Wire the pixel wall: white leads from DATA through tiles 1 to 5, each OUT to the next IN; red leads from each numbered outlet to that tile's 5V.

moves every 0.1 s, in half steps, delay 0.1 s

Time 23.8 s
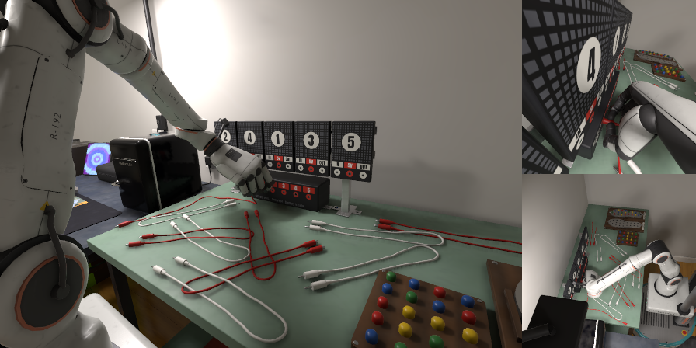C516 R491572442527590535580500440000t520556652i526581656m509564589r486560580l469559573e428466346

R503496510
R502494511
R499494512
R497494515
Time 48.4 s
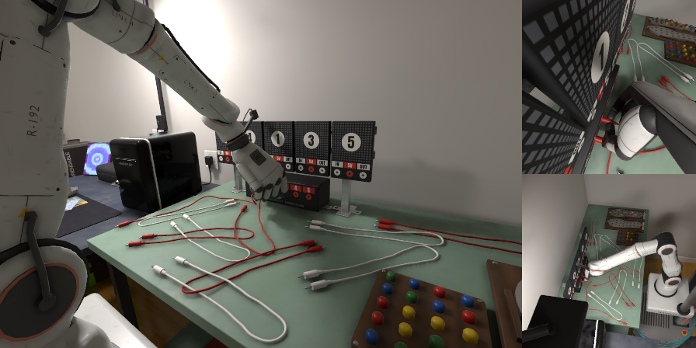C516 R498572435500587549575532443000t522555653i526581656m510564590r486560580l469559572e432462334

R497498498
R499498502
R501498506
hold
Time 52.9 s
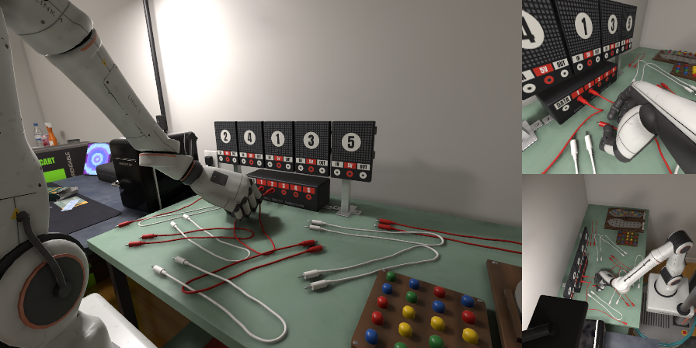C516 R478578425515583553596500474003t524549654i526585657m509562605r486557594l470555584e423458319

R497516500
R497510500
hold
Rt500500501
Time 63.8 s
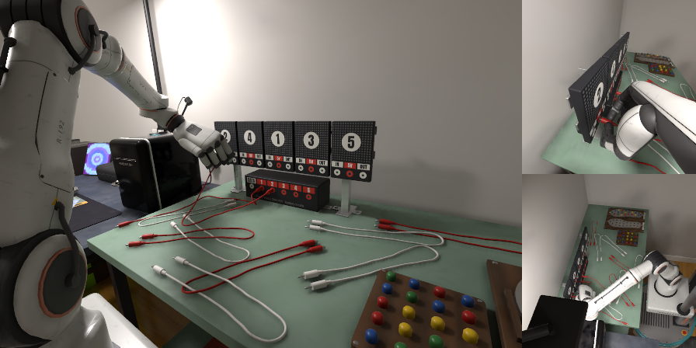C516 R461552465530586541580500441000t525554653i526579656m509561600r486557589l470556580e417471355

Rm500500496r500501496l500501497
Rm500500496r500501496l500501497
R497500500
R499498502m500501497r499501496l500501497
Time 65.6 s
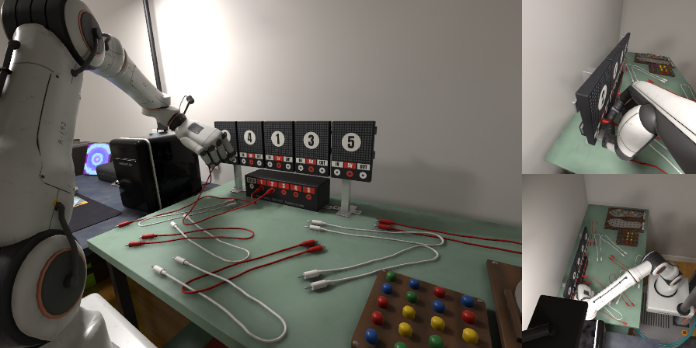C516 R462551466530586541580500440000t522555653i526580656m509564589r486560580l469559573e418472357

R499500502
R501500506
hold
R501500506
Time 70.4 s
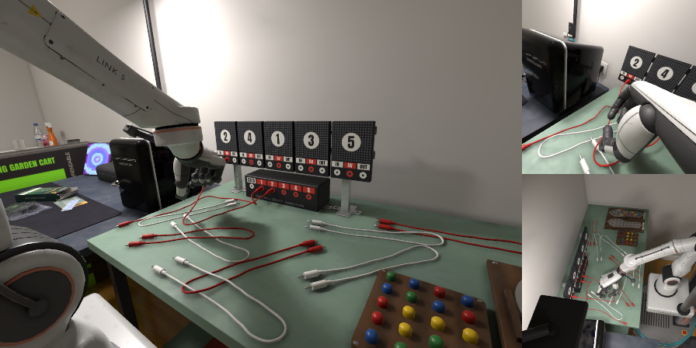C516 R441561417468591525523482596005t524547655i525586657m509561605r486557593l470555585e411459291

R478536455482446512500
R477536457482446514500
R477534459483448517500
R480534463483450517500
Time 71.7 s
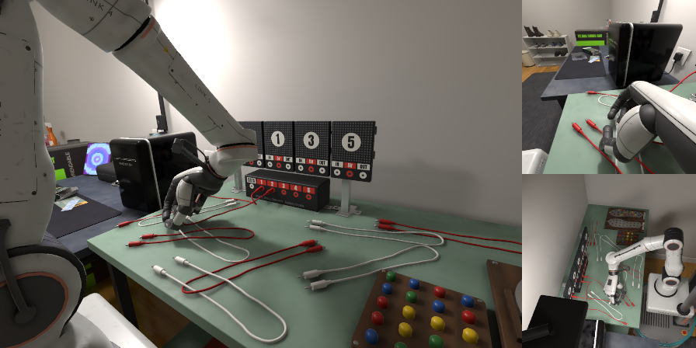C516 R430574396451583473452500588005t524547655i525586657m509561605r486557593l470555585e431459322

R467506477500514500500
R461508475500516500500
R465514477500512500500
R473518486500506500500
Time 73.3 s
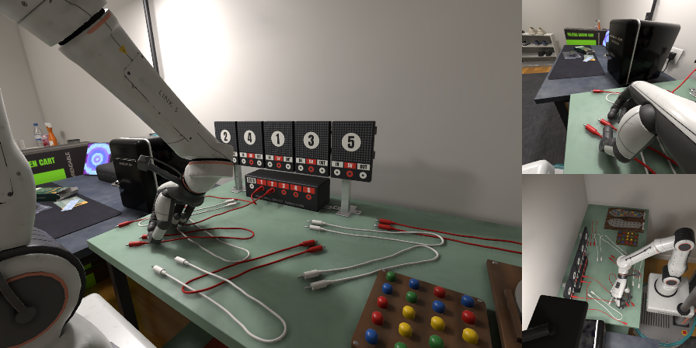C516 R422579391451585484464496593006t524547655i525586657m509561605r486557593l470555585e423457311

R487508493
R487506493r500501502
R487504493
R489508495
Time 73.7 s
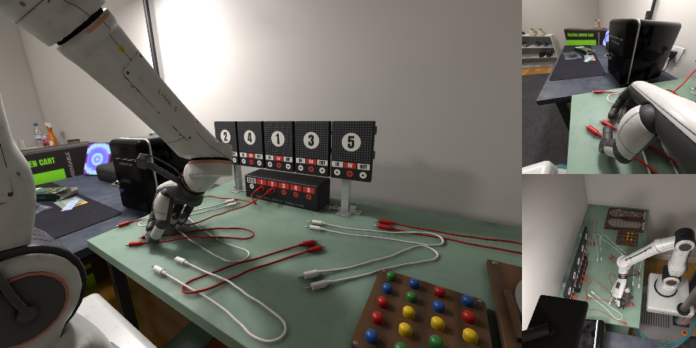C516 R421579390450585483464498593008t524545655i525588657m509562605r486557594l470555585e423457311

R494512498
hold
hold
Rt500502500i500497500r500500501
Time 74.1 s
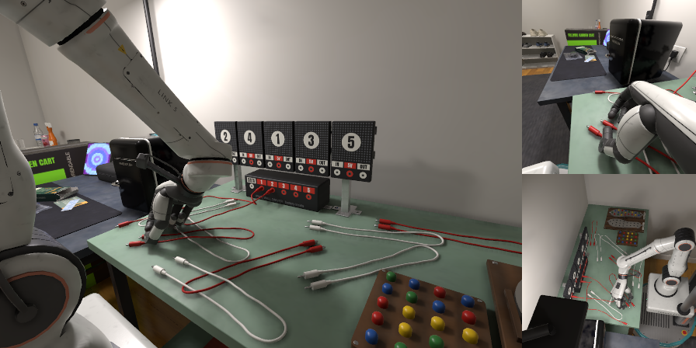C516 R420579390449584482463498593009t524545655i525588657m509562605r486557594l470555585e423457311

Rt501506500i501494500r500500499
hold
Rt500504500i501494499
Rt500502500i501494499
Rt500502500i501494500
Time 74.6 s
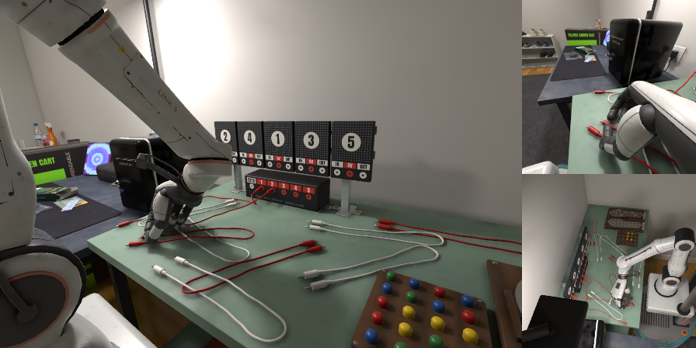C516 R420579390449584482463498593000t525551655i526582657m509561605r486557594l470555585e423457311

Rt500503500i500495500
Rt500500499i500499499
Rt500504498i500496497m500500498r500500498l500500498
Rt501507496i501493495m500500495r500500496l501500496
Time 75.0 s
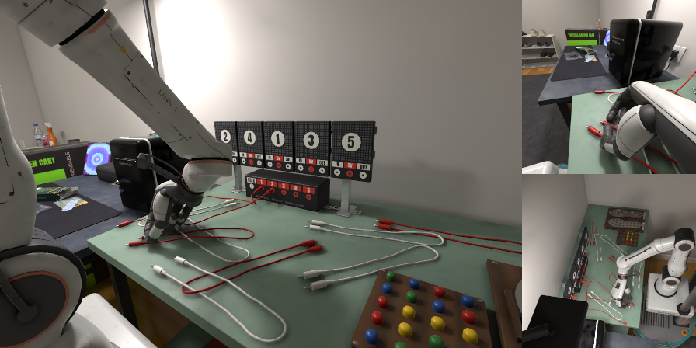C516 R420579390449584482463498593000t524551655i526579658m509561605r486557594l470555585e423457311

Rt501509495i501492495r500500496l501501496
Rt501510495i502491495m500500495r500500496l501501496
Rm500500496r500500496l501501496
Rm500500496r500501496
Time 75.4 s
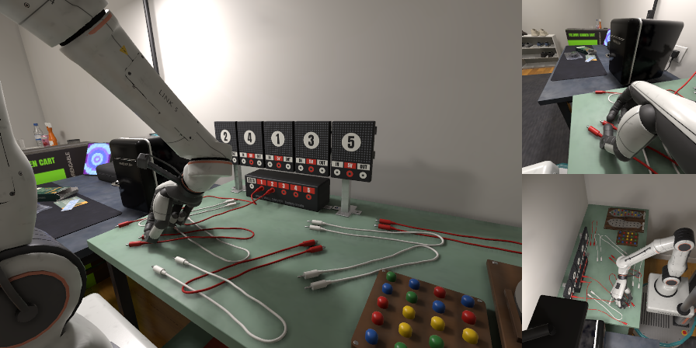C516 R420579390449584481463498593000t524551655i526578657m509562600r485557590l470556580e423457312

Ri501491496m500500496r500501496l500501497
Rm500500496r500501496l500501497
Rm500500496r500501496l500501497
Rm500500496r500501496l500501497
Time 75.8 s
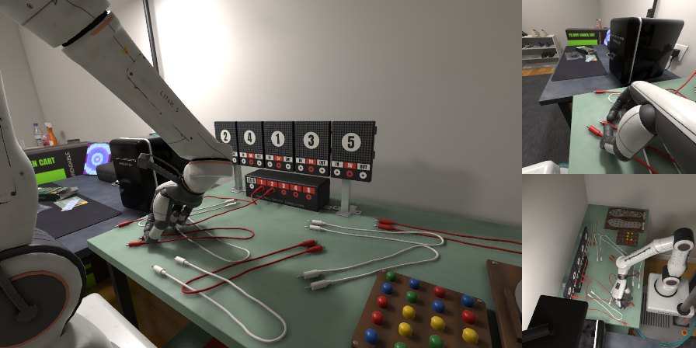C516 R420579390449584480463499593000t524551655i526578656m509562595r486557585l469557577e424457312

R497500498
R496494499m500501497r500502498l500501498
R493488510t501509496i501493496m500502498
R488486523t501506497i501495497r500502499
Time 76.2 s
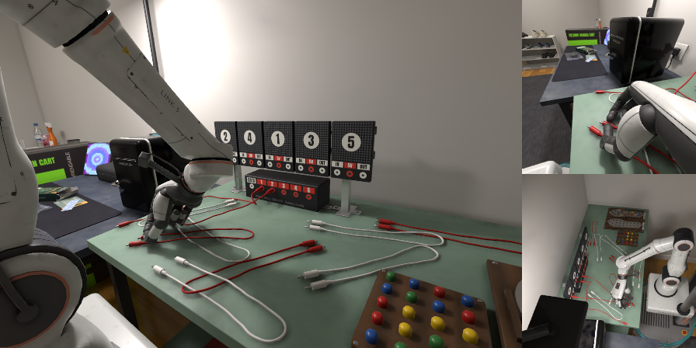C516 R419578390448583479463500593000t524551655i526578657m509562590r486558581l469559573e424457312

R486498527t501505498i501496498r500502499
R487512522m500500501
R491516513t500505498
R497516505l501500501
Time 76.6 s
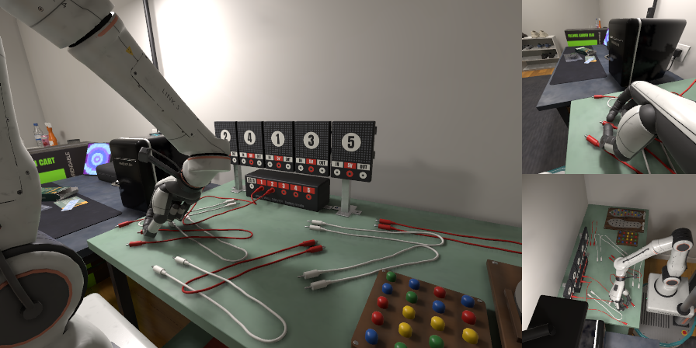C516 R418577394448583479463500593000t525551655i526578657m509564589r486561580l469559572e425457314

R498512499t500506497i500495497
Rt501507497i501494497l501500500
Rt501508496m500500499
Rt501509496i502493496
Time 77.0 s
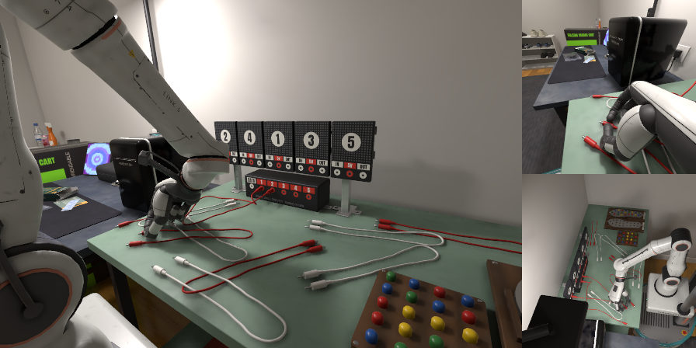C516 R417579396449584480463499593000t524551655i526578657m509564590r486561579l469559573e425457315

Rt501507497i501494497
Rt500503499i500498499m500500501
Rt500499500i499500500m500500501
Rt500498500i500501500
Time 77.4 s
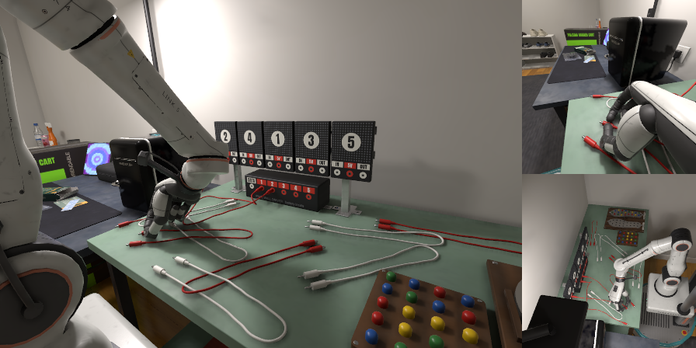C516 R417579396449584480463499593000t525551655i526578657m509564589r486561579l469559572e425457315

Rt500497500i500502500
Rt500497500i500503500
Rt500497500i499504500
Rt500499500
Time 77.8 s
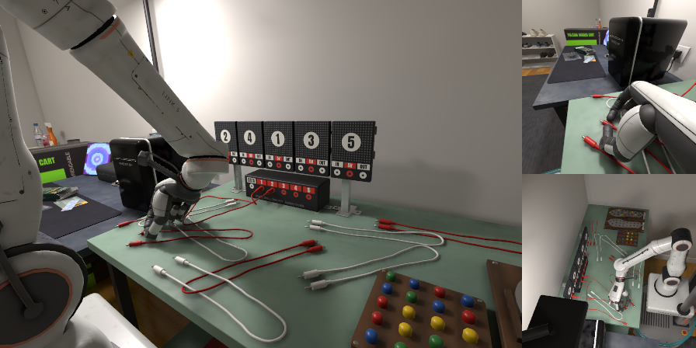C516 R417579396449584481463499593002t524549655i526580657m509564590r486561579l469559572e425457315

hold
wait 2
R497510498
R497512498
R497516498l499500500
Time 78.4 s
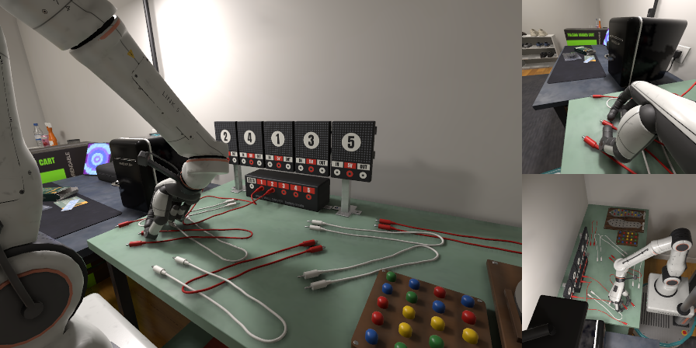C516 R417579396449584481463499593005t524547655i525583657m509564590r486561579l469559572e425457315

Rr501500500
R495516494
R495516494
Rr499501501l501500500
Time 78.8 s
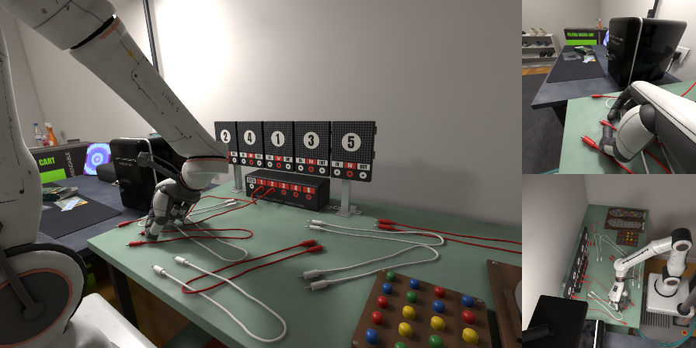C516 R418579396450585482463498593005t524547655i525583657m509564590r486560579l468559572e425457314

hold
hold
R493512495
R493508495
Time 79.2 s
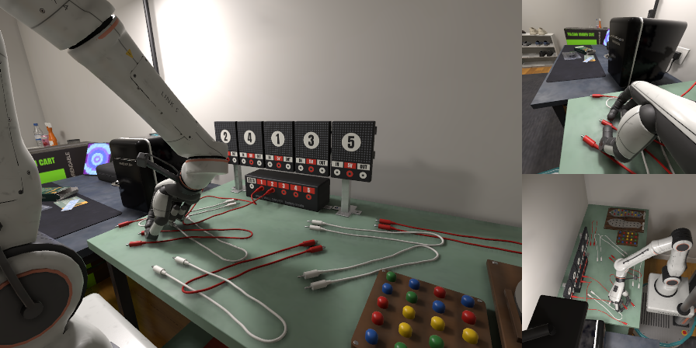C516 R418579396450585482463498593005t524547655i525583657m509564590r485560579l468559572e425457314

R495506497
hold
R495508497
Rr501501501
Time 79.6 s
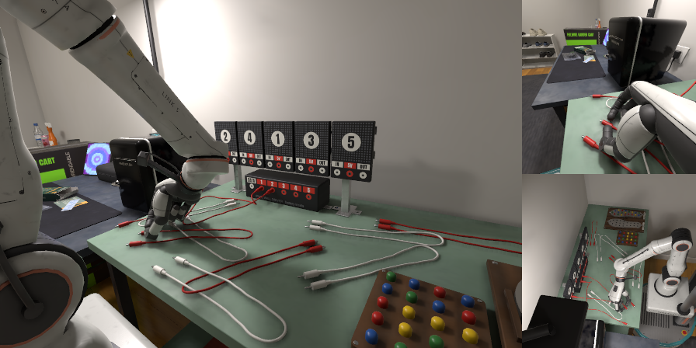C516 R418579396449584481463499593005t524547655i525583657m509564590r485561579l468559572e425457314

Rt500503500i500497500m500498516r501497515l502496513
Rt500506500i501495500
Ri501495500
Rt500505499i501494499r499500505
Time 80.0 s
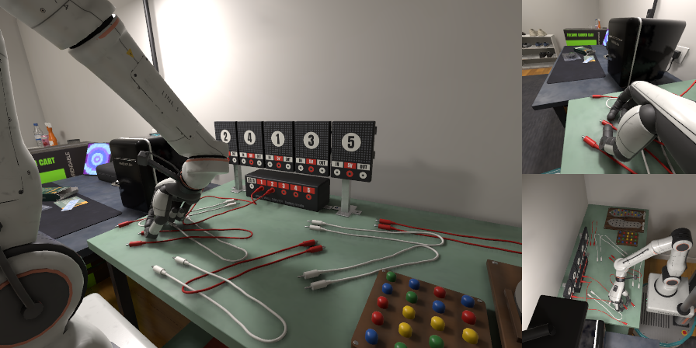C516 R418579396449584481463499593000t524550655i526581657m509561602r486557589l469555582e425457314

Rt500500499i500498499
Rt500504497i500495497m500500498r500501499l501501498
Rt501507495i501493495m500499495r500500496l501501496
Rt501510495i502491495
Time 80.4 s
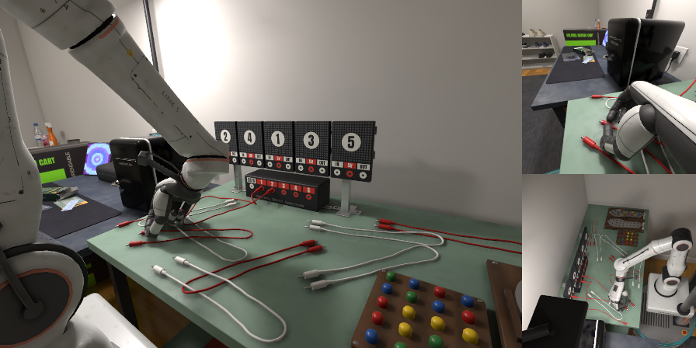C516 R418579396449584482464498593000t524551655i526579657m509561605r486557593l470555585e425457314

Rm500500495r500500496l501501496
Rm500500495r500501496l501501496
Rr501501496
Rm500500496r500501496l500501497
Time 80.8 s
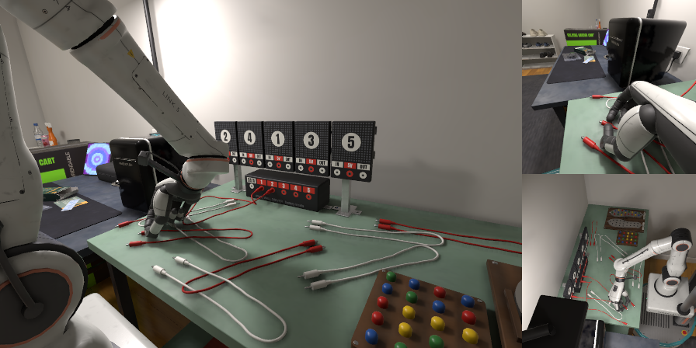C516 R418579396449584481463498593000t524551655i527578657m509561598r486557588l470557579e425457315

Rm500500496r500501496l500501497
hold
Rm500501496r500501496l500501497
hold
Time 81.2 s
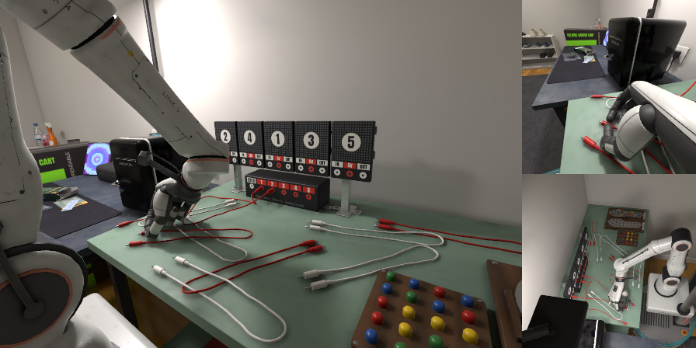C516 R418579396449584481463499593000t524551655i527578657m509561593r486558583l469558576e425457315

Rm500501497r500502498l500501497
Rm500502498r500502499
hold
Rr500502499
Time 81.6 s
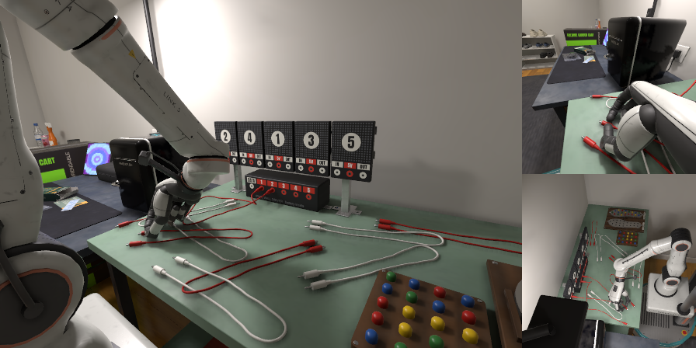C516 R418579396449584480463499593000t524551655i527578657m509563589r486559580l469559572e425457315

Rt501506498i500495498r500501500
Rt500501500i500499500m500499500r500499500
Rt500499500i500501500
Rt500498500i501502500
Rt500497500i500503500
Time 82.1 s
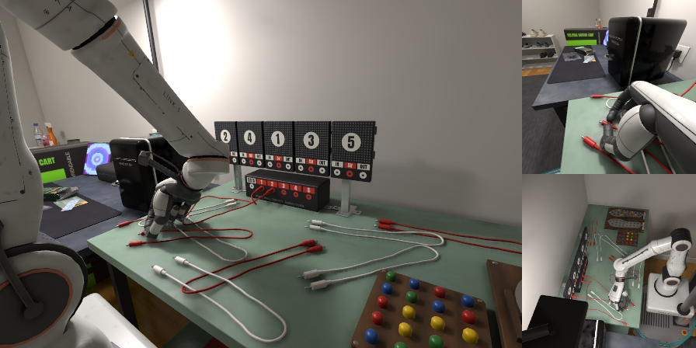C516 R417579396449584480463499593000t524551655i526578657m509563589r486559580l469559572e425457315

Rt500496500i500503500
Rt500498500i499503500
Rr500501500
Rt500501500i500501500
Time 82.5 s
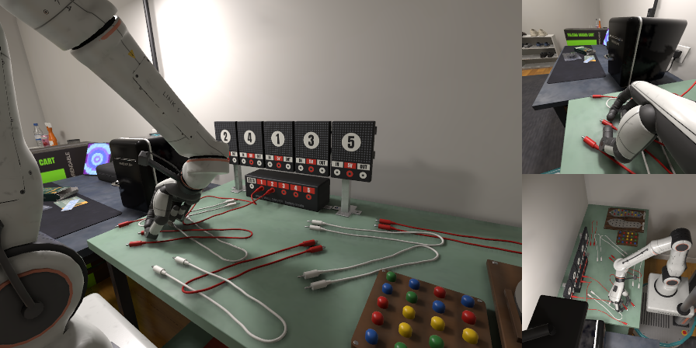C516 R417579396449584480463499593004t524547655i526582657m509563589r486559580l469559572e425457315

hold
R495508497497502500500r500500501
R497508498498504496500
R498510499500508493500r501500501l499500500
R497510500503510490500
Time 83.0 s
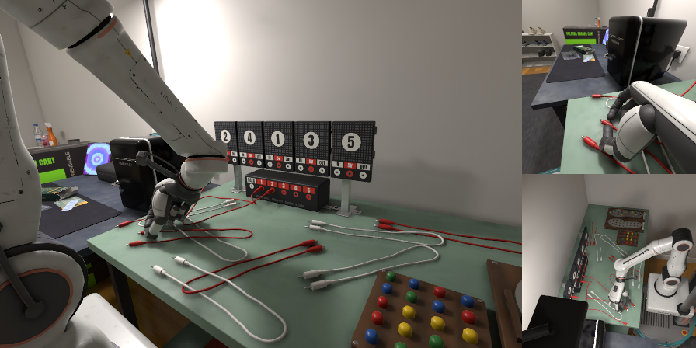C516 R417579396450585481463499593004t524548655i526583657m509563589r486559580l469559572e424457313

R497510500502508487500
R497510500r499500500l501500500
hold
R497508498
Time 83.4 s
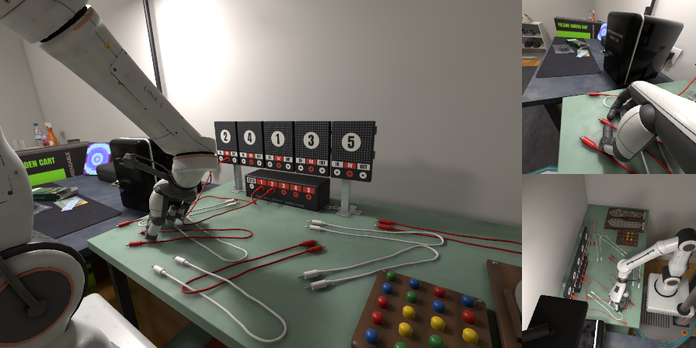C516 R418580397457589486469500595004t525548655i526583657m509563589r487559580l468559572e421457308

R497508498
R497508498500500500500
Rt498499501r500501499
Rt497499501
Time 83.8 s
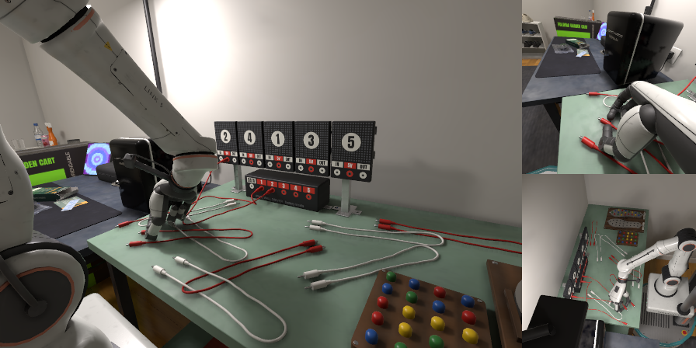C516 R418581397457589486469500595003t525548654i526583657m509563589r486559580l468559572e421457308

hold
R494506498t497496501i499505500m500499506r500500502l500500503
R494502498i498506500m500499508r500498510l501499505
R492500497t497496501i499504500m500500509r500498511l502497509
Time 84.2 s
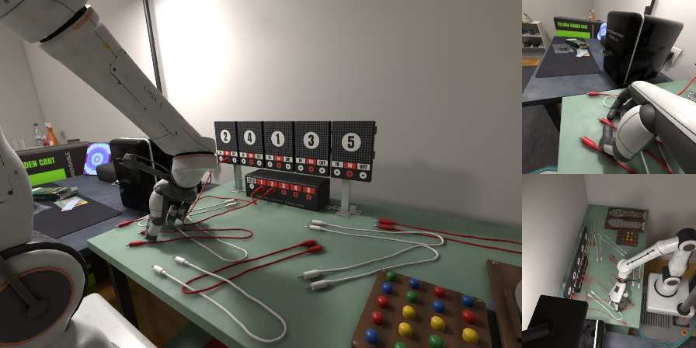C516 R418580397457589486469500595004t525548654i526584657m509562590r486560580l468559572e421457308

Rm499500509l501498505
R492504497i500499500m499500508r499500508
R494508498m500500503r499500509l500500502
Rt501499501m500500503r500500509
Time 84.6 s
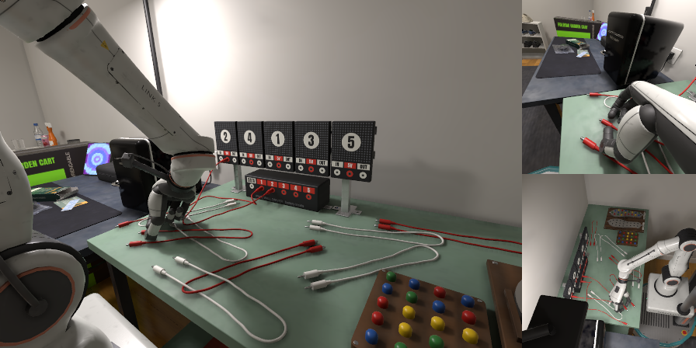C516 R418580397457589486469500595008t522545655i525588657m509561602r486558592l469557580e420457307

Rl501500502
R495508497t501500501l501500502
Rt501500501r500501501
Rr500501500l500499502
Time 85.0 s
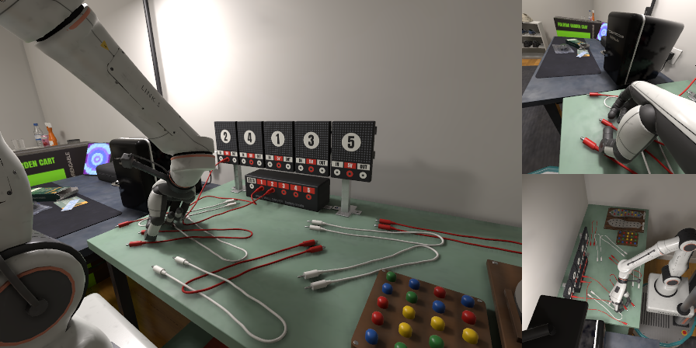C516 R418580397457589486469500595008t523545654i525588657m509561605r486557600l469557582e421457307

Ri500498500r500500497
Rt501504500i501495500r500499495
Rr500499495
Rt500504500i500495500
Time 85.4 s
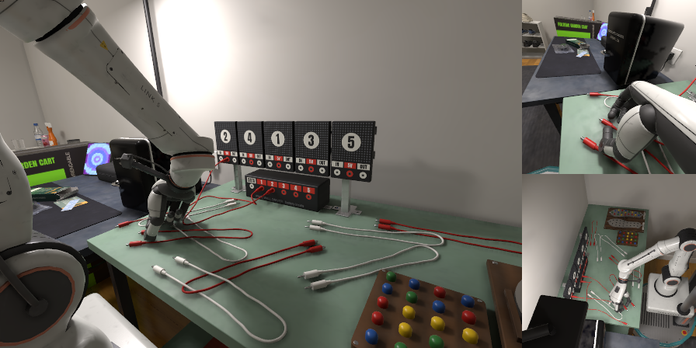C516 R418580397457589486469500595006t524546655i525586657m509561605r486558597l469556584e420457307

Rt500503500i500495500
Ri500495500
Rt500503500i501495500
Rt499499500i500499500
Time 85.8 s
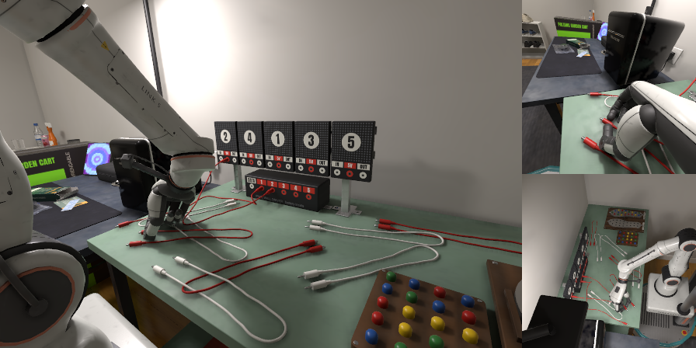C516 R417580397457589486469500595000t525550654i526581657m509561605r486557594l469556584e421457307

Rt500503499i501497498m500501498r500500497l501500499
Rt500506497i501494496m500500495r500500496l501501496
Rt500508497i501493496r500500496
Rt500508497i501492497m500500495r500500496l501501496
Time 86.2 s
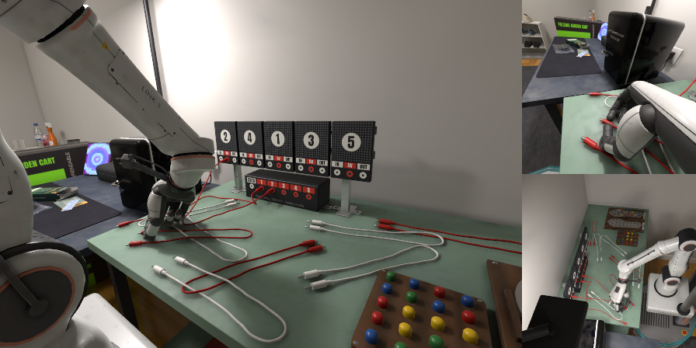C516 R417581396457589485469500595000t525551654i527579656m509562603r486557592l470556583e421457307

Rm500500496r500500496l501501497
Rm500500496r500501496l501501497
Rt501508497m500500496r500501496l500501497
Ri501493496m500500496r500501496l500501497
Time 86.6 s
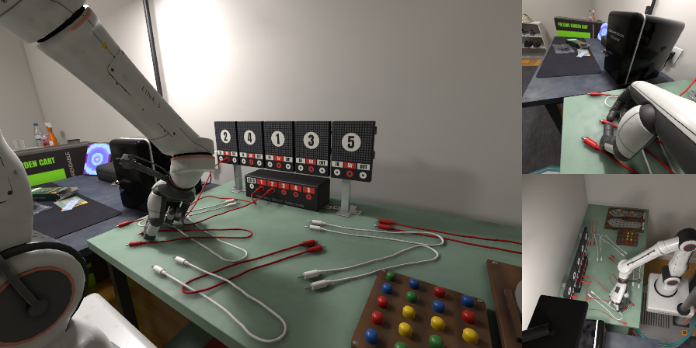C516 R417581396457589485469500595000t525552653i526577656m509562598r486557588l470557579e421457307

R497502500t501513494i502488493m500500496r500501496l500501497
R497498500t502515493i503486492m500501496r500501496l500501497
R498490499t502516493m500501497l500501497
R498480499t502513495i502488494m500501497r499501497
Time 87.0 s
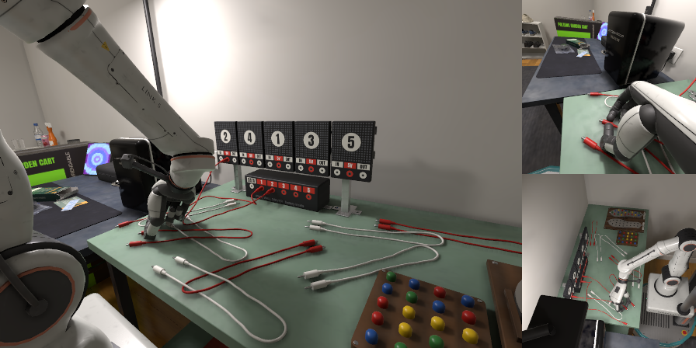C516 R417580396457589485469500595000t524552653i526577656m509562592r486558582l469559574e421457307

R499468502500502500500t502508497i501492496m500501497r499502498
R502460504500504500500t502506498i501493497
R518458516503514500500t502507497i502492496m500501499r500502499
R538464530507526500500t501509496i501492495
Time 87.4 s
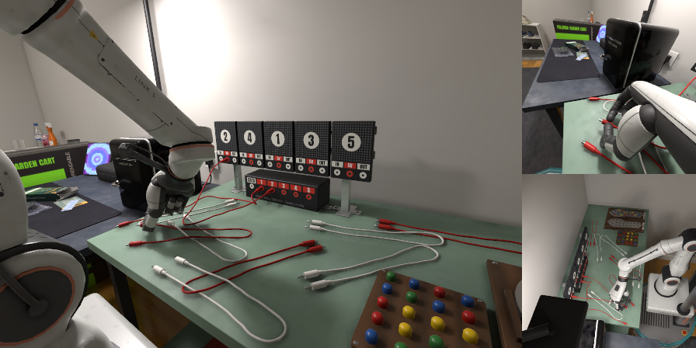C516 R418574397457589487470500596000t525552654i527577657m509564588r486560580l469560572e418457302

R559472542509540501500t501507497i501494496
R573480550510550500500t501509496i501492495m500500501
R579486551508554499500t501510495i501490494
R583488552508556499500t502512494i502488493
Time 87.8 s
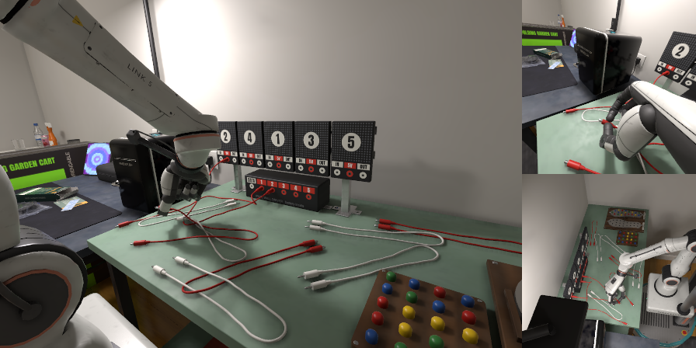C516 R430567406455589504497494600000t525553654i527578657m509564588r486561579l469560572e415458298

R586488549509556501500t502514493i503487492
R585488546509558501500t502515492i503486491
R586490544506558502500
R581492541505556503500i502485491
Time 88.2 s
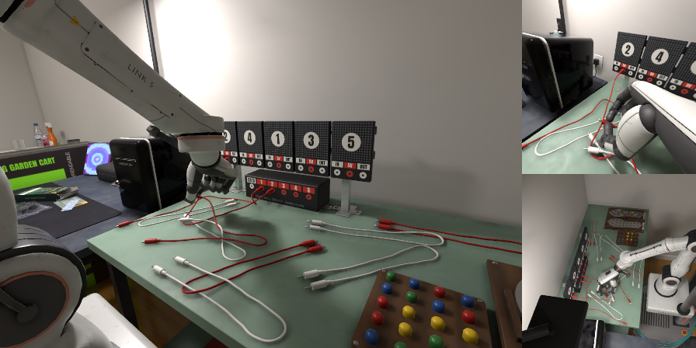C516 R449564419459587527538489592000t525553654i527578657m509564589r486561579l469560572e414458299

R582492537505558503500
R577494530502558504500
R570496523501558506500
R568496519501558506500
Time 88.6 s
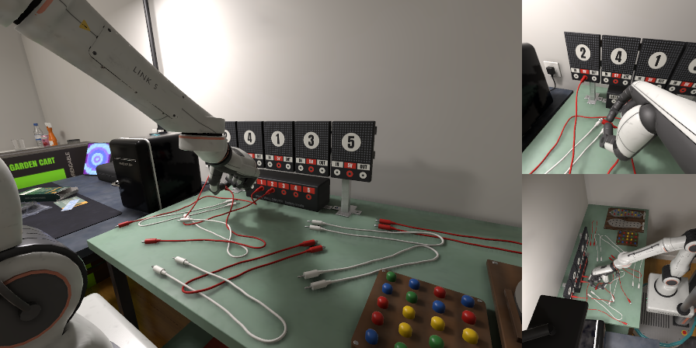C516 R468562428470585544572490568000t525553654i526577657m509564589r486561579l469560572e416457301

R562498510500558507500
R555500502496558509500
R546502494495556511500
R539506486495554511500
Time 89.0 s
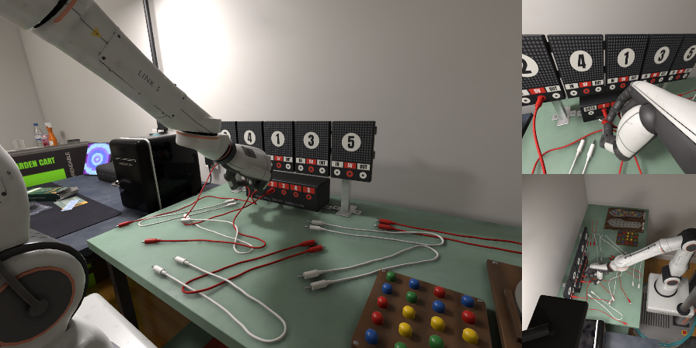C516 R483562431485583553595497532000t525553654i526577657m509564589r486561579l469560572e419457305

R537510480493556513500
R530512475492554514500
R522516469491552516500
R517518463493552517500
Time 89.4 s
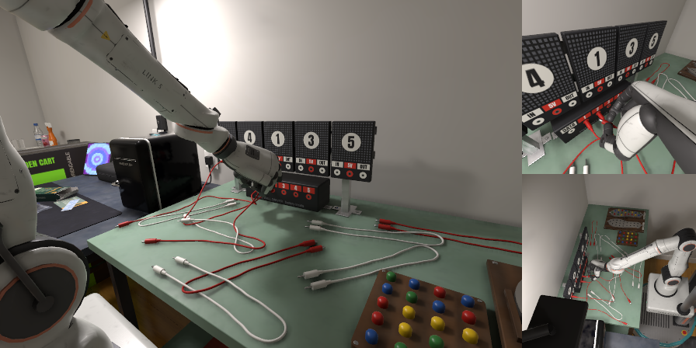C516 R492563428497584554600506496000t525553654i526577657m509564589r486561579l469560572e422457309

R512518459492552519500
R506520457490550517500
R507524473490540515500
R515526496492526511500
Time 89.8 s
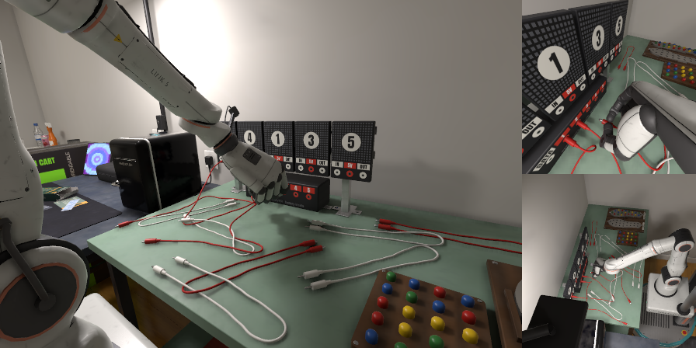C516 R497567418507587548587519454000t525553654i526577657m509564589r486561579l469560572e424457314

R524522522494514508500
R531516539
R526508539
R516504526
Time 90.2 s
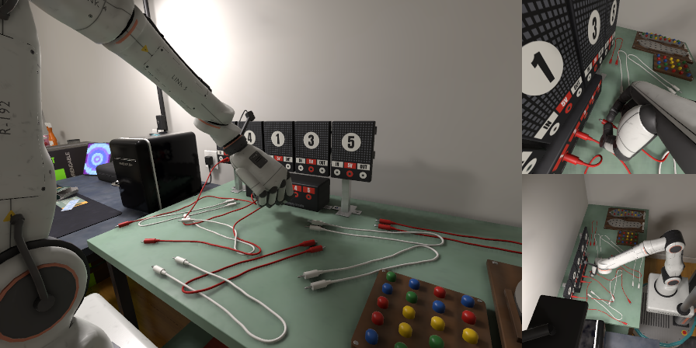C516 R502571421507590544579522442000t525553654i526577657m509564589r486561579l469560572e429459325

R506500512501500498500t502515493i503486492
R500500503t502513494i503487493
Rt501509496i501491495m500500499
Rt500506497i499493496
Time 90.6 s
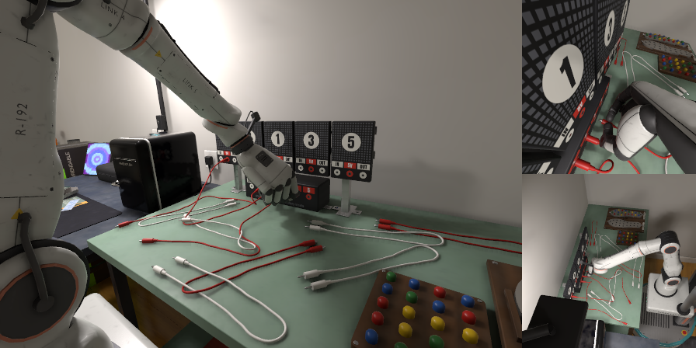C516 R505572425507590544579522442000t526553654i528578657m509564589r486561579l469560572e431460329

hold
Rt501506497
Rm500500501
R499500502498500496500
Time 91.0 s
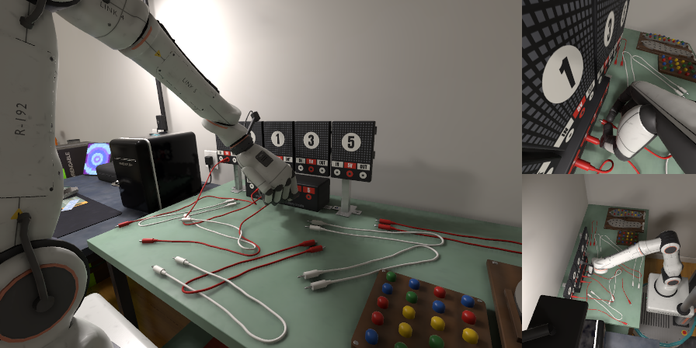C516 R505572425508590544579521443000t525552655i526577657m509564588r486561579l469560572e431460329

R499500504495502494500
R501500508493502493500
R502500511495500494500
R503500507496500495500
